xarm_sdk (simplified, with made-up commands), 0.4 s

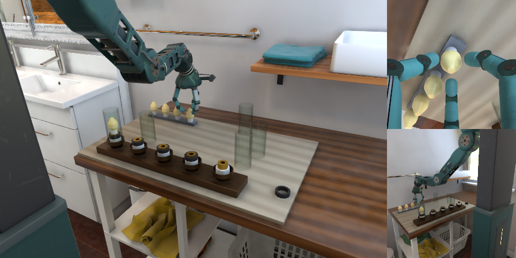R 641 137 80, 0 0 -100, -100 -8 0, 40, tips 0 -28 152, 25 14 152, -24 14 152. Base. Camera -256 -492 528, 74 51 -44, 55 -84 -4
arm.set_servo_cartesian([641.5, 136.7, 80.0, 179.9, -0.1, -85.4])
arm.set_gripper_position(228)
arm.move_thumb(0.0, -28.0, 152.4)
arm.move_index(24.5, 14.2, 152.3)
arm.move_middle(-24.4, 14.1, 152.3)
base.move(0.0, 0.0, 0.0)

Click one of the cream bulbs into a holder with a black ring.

arm.set_servo_cartesian([641.3, 136.3, 63.2, 179.9, -0.1, -85.4])
arm.set_gripper_position(169)
arm.move_thumb(0.0, -22.8, 152.3)
arm.move_index(19.3, 10.8, 152.8)
arm.move_middle(-19.4, 10.8, 152.8)
base.move(0.1, 0.0, 0.0)
